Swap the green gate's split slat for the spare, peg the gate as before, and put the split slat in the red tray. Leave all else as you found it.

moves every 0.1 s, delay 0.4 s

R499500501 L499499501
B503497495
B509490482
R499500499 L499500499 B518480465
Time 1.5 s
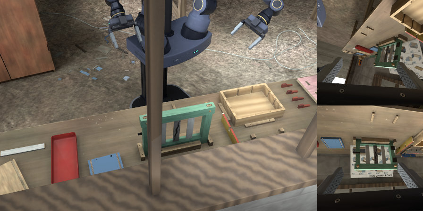C545 R471705548534565432588502547110e507636631 L605713568429554455561516422110e615643654

B526471448
B531465437
B533461431
B533461431
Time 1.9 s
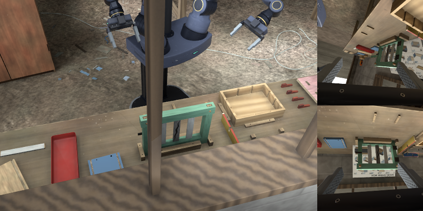C545 R467705547532565431590502544110e507636629 L602713563427554457558516420110e615643651

B530464437
B525471447
B518479462
B509490482
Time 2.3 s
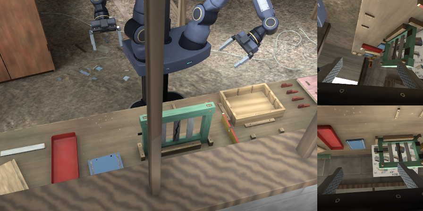C545 R444705539519565427596502527110e499636614 L580713530421554472543517411110e609643618

hold
hold
hold
hold
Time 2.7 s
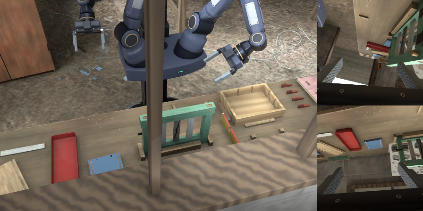C545 R426705536510565425599501514110e490636603 L560713510418554483531517406110e599643590

hold
hold
hold
R501500499499497502500 L499500500499501499500
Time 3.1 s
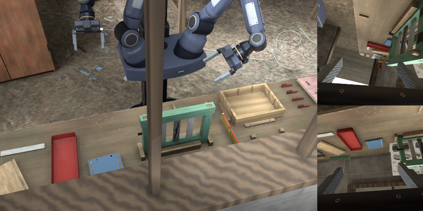C545 R426705537509565424599502514110e490636602 L560713510418554483531516406110e598643588

R502500497499493505500 L497500498498503497495
R503501495499489508500 L496501495497505495500
R504501493498487510497 L495501494496507494491
R505501492498485511500 L495502493495508493500
R505501492498484512495 L493502492494509492491
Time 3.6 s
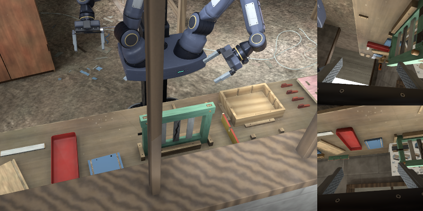C545 R427705536510565424599504516110e489636602 L560714510418555483530515406110e598643588

R504501492498484512500 L493502491494509491500
R505502493497484512500 L494502492494509491496
R505502493497484512500 L495502493494509492500
R506502493498484512500 L496501493494509492497
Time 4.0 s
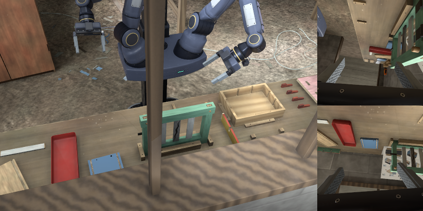C545 R429706533515565425592518535105e485636606 L558714507422561488521508403097e597644585

R505501492498485512500 L496502494494509491500
R505501492498485512497 L496501495494509491497
R505501493498484512500 L497501495494509491500
R505502493498484512500 L498501495494509492497
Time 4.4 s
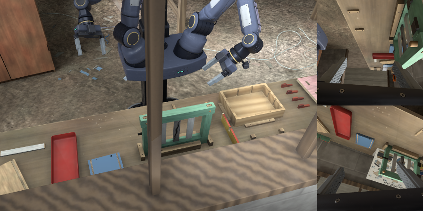C545 R431707530521565427577534553105e480635609 L556715503428569492509497400090e595644581

R505502493497484512500 L498502496494509492500
R505502493498484511497e489498498 L498501496494509492500
R505501493498484511500 L498501496494509491500
R505501492498484512500 L498501496494509491495
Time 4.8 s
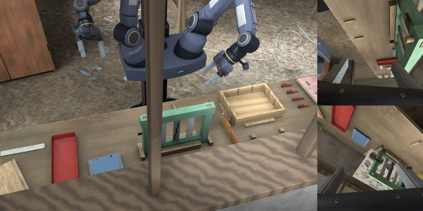C545 R433707526525567431557547567105e475635610 L554716501437577495495489401084e593645578

R505502492497484512500 L498501497494509491500
R505502493498485512496 L499501497494509492500
R505501493498484512500 L499501496494509492500
R505501493498484512500 L499501496494509492496
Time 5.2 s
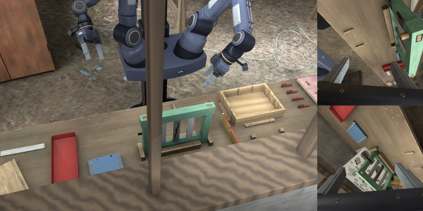C545 R435708523530570435532557576100e470635610 L554717498446584496480482404079e591645576

R506502492497484511500 L499500497494509491500
R507502492497485511496 L499500497494509491500
R507502491498484512500 L499500497494509491500
R507502491498484512500 L500501497494509492496
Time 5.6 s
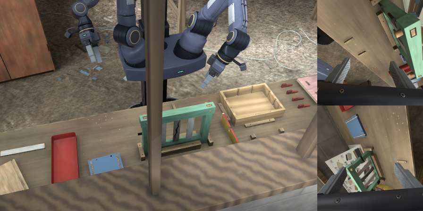C545 R437709519532573440504563578096e465634610 L553718496455589495466478409075e588644575

R508502490498484512500 L500500497494509492500
R508502490497484512496 L499500497494509491500
R509502490497484512500 L499500497494509491500
R509502490498485512497 L499500497494509492494
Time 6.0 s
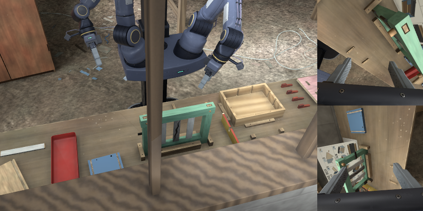C545 R440710515532577445476563574092e460634609 L553718495466594493452476416071e585644574

R510502489498485512500 L500500497494509492500
R511502488498484512500 L500500497494509492496
R512502487498484512500 L499499497494509491500
R513502486497484512494 L499499497494509491497
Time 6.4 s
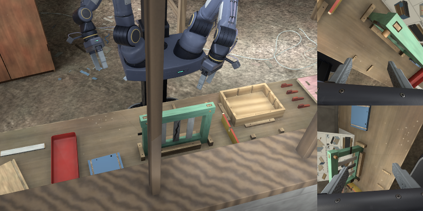C545 R444711510531580449450559563084e456634607 L553719493476596489438476425065e583643574

R515502484497484512500 L499499497494509491500
R516503483498484511497 L500500496494509492496
R517503482498484512500 L500500496494509492500
R519503481497485512496 L500500496494509492496
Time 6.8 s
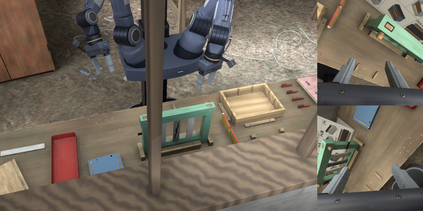C545 R448713505528584454428550548079e452634603 L552719491486598483426478436058e580642574

R523502478497485512500 L500499497494509491500
R526503475498484512492 L500499497494509491497
R530504472498484512500 L500499496494509491500
R533505470498484512489 L499499496494509492497
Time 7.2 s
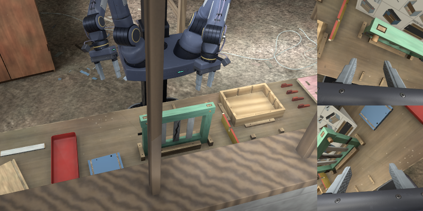C545 R455714497524587457412538528071e447633596 L552719489495597477417483448050e578641575

R536504468497484511500 L499499497495509492500
R535504468497485511492 L499499497495508493500
R534504469497486511500 L499499497495507493500
R530503473498487510495 L500499498496506494496
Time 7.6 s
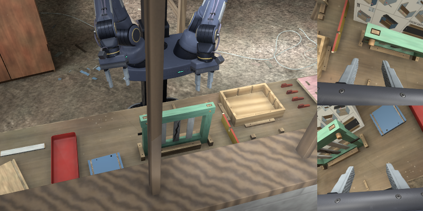C545 R466716487518589459403522506056e440634584 L552719487503595469409490460044e576640576

R524502479498489508500 L500499499497505496500
R517501485498492506500e500511473 L500499500498503497500
R508500494
R503500499 L500499501
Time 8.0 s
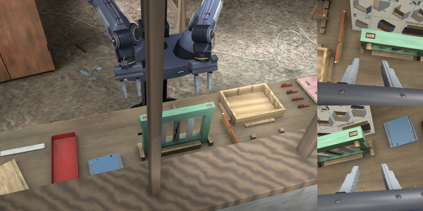C545 R480718473513590459401507484040e433640563 L551719485509592462404497471040e574640577

hold
hold
hold
hold
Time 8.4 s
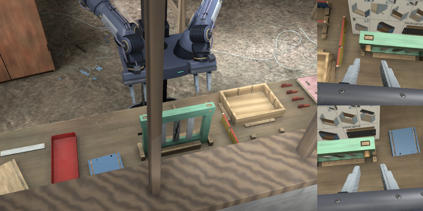C545 R486719468510591459403500475039e433644552 L551719485511591459403500475040e574639577

R500498502
L500499502
R500498502
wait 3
R504507496 L504507496499501500497
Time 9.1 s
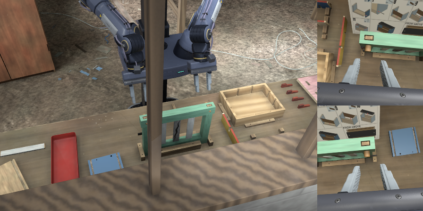C545 R486719468510590459403500475039e433644552 L551719485511591459403500474040e574639577

R507515490500499500495 L507515490499501500494
R509522485 L510522485
R509523484500500500490 L509523485500500500496
R507522487500500500500 L506522488
R504518491 L503518491
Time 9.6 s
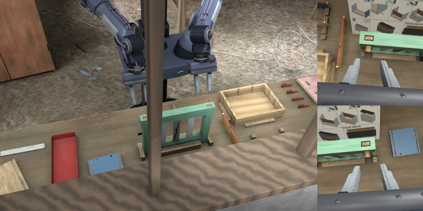C545 R487720467510591459403500475039e433645551 L552720484511590459403500475038e574639577

R502511496 L502510496
L501503500
hold
R500499502500500500470 L500499501500500500470
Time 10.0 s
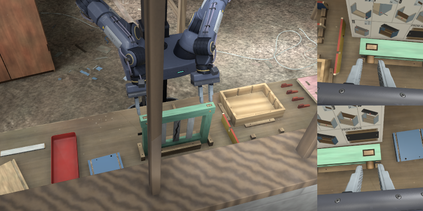C545 R490730461511591459403500474029e435649542 L555730478511591459403500475030e573643570

hold
hold
hold
hold
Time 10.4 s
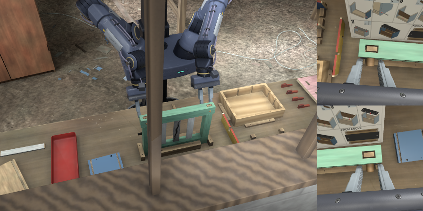C545 R490732460511591459403500475029e436651539 L555732477511591459403500475030e573644568

hold
hold
hold
R498499509499500500500 L499499509498500500500
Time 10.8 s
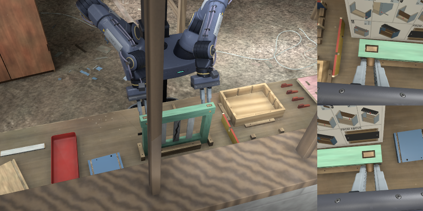C545 R490732460511591459403500475014e435651539 L555732477511591459403500475014e573644568

R496499517498500500500 L497499517497500500500
R494499523497500500500 L495499524497499500500
R494499524 L494499525
R494499527 L493498529
R494500529 L493500528
R494505527 L494506527
